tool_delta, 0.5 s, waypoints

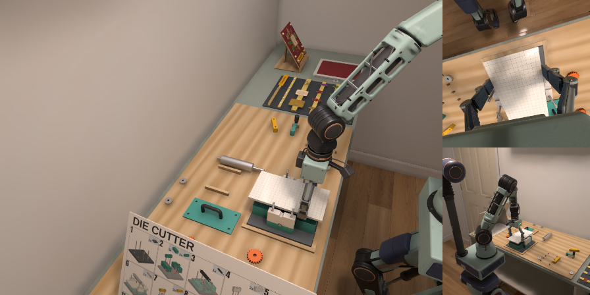R 227 730 598, -1 100 1, -43 0 -90, 119. Base. Camera 1657, -3 65 76, 100 4 0

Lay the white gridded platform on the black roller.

R500500520500501501490 B500500500
